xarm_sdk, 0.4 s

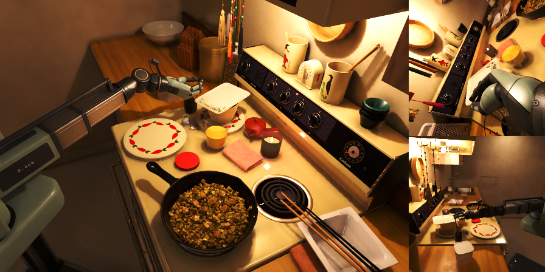R 400 748 1077, 36 92 -12, 86 -38 -34, 2, tips 15 38 124, 23 56 125, 6 56 125, -10 40 64. Camera 782 -243 1676, -26 72 -64, 94 34 0
arm.set_servo_cartesian([400.2, 747.7, 1076.7, -109.9, -69.1, -2.9])
arm.set_gripper_position(21)
arm.move_thumb(15.3, 38.3, 123.8)
arm.move_index(23.5, 55.9, 125.1)
arm.move_middle(6.4, 55.5, 124.8)
arm.move_ring(-10.1, 40.3, 63.7)

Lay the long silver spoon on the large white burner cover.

arm.set_servo_cartesian([404.4, 746.8, 1101.0, -109.9, -69.1, -2.9])
arm.set_gripper_position(0)
arm.move_thumb(16.1, 47.4, 120.6)
arm.move_index(22.7, 51.4, 123.5)
arm.move_middle(6.2, 51.5, 123.0)
arm.move_ring(-10.1, 40.3, 60.2)
